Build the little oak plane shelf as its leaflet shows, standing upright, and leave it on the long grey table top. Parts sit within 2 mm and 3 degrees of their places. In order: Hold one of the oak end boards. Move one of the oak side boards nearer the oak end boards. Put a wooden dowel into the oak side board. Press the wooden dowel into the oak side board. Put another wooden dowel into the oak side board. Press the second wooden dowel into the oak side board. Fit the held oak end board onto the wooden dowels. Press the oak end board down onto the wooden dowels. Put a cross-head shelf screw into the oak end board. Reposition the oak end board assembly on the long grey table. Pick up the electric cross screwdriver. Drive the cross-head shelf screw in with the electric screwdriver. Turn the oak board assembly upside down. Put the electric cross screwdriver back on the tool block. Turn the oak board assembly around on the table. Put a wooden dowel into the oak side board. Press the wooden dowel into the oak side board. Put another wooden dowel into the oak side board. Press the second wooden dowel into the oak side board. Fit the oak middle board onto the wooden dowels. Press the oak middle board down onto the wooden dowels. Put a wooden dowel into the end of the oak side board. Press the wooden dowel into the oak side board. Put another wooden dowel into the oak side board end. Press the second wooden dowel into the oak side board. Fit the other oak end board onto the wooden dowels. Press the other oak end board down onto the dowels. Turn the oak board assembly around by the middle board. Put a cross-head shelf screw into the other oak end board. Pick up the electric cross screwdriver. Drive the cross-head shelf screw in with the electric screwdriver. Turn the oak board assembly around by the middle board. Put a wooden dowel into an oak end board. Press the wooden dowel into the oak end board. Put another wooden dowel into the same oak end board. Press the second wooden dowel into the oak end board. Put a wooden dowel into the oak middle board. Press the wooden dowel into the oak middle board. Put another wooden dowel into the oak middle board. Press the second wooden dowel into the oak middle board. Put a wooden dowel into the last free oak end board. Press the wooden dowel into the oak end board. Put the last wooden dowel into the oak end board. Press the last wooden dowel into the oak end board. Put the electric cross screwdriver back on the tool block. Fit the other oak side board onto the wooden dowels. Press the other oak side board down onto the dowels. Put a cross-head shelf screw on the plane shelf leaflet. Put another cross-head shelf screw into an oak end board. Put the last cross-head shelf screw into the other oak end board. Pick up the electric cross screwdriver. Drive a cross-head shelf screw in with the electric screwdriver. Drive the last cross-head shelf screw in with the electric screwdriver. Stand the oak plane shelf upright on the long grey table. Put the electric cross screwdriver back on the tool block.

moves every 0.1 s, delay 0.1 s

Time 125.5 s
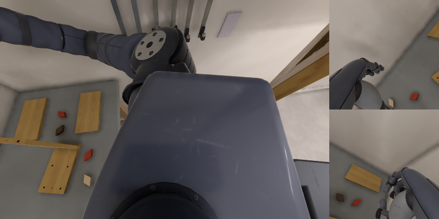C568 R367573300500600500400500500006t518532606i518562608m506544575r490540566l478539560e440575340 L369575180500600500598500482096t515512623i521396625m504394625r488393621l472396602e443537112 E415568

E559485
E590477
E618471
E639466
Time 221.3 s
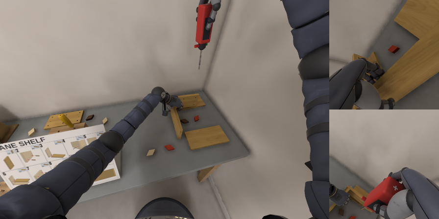C547 R535523370500600500470500595035t518525624i522575626m506575625r488564621l472571609e586528307 L515644381494595529402500481041t515481625i521425626m504425626r487424622l473422609e449601300 E500547

L498508503e499497502
Rr500496499 Le500499501
Rr500492498
Rr500495499
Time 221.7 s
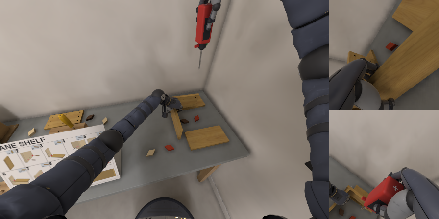C547 R535523370500600500470500595035t517525624i522575626m506575625r488566621l472571609e586528306 L514648382494595530402500481041t515481625i521425626m504425626r487424622l473422609e449600301 E500547

Rr500505501
Lt500495500i500505500m500505500r500504500l500504500
Lt500487500i500513500m500512500r500512500l500512500
Rr500495499 Lt500487500i500513500m500512500r500512500l500512500
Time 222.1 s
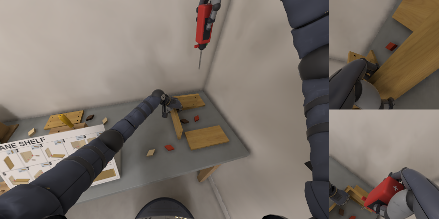C547 R535523370500600500470500595035t517525624i522575626m506575625r488569621l472571609e586528306 L515648382494595530402500481036t515479625i521428626m504428626r487427622l473425609e449600301 E500547

Rr500492498 Li500507500r500509500l500509500
Rr500495499 Lt501486495i500509497m500505498r500506500l500506500
Rr500505501 Lt500498500i500504500m500504500l500503500
Lt501488496i500508498m500504499r500506500l500506500
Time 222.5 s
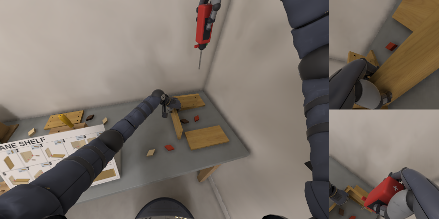C547 R535523370500600500470500595035t517525624i522575626m506575625r488563620l472571609e586528306 L514648382494595530402500481012t515466624i521439625m504438625r487439622l473437609e449600301 E500547

Lt504469486i499518493m500509496r501506498
Rr500497499 Lt507453471i498526487m501513493r501508497
Rr500493498 Lt506459476i499522489m501511494r501508497l501503499
Lt505462480i498521491m500510496r501506497l501504499
